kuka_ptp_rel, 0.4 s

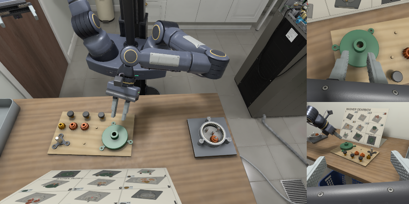R joints -10 -36 -69 113 37 86 66, 230 -392 1132, 74 66 -12, 67 -75 4, 110. L joints 30 68 87 113 68 -83 68, 527 59 974, 64 -13 -76, -20 -98 -1, 31. Torso joints 478. Base. Camera 842 196 1543, -57 -2 -82, -10 99 5

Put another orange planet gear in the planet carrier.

R: PTP_REL {A1 -0.14, A2 -0.01, A3 -0.24, A4 0.08, A5 -0.07, A6 -0.07, A7 -0.17}
L: PTP_REL {A1 -14.25, A2 4.44, A3 -4.59, A4 -6.84, A5 -1.91, A6 -0.29, A7 1.49}
SET_torso({t1 1.1})
